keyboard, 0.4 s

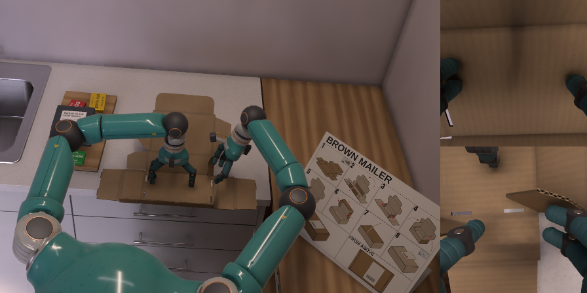R 114 1275 1220, -34 94 0, 2 1 100, 56, tips 0 -37 146, 12 37 147, -12 36 146. L -24 1317 1206, 0 100 1, 99 1 -11, 100, tips 0 59 145, 12 -58 147, -12 -58 146. Base. Camera 2246, 6 69 72, 100 -9 0

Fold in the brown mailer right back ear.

R> a36 f6 w10 x1 index 0 -2 0 L> x14
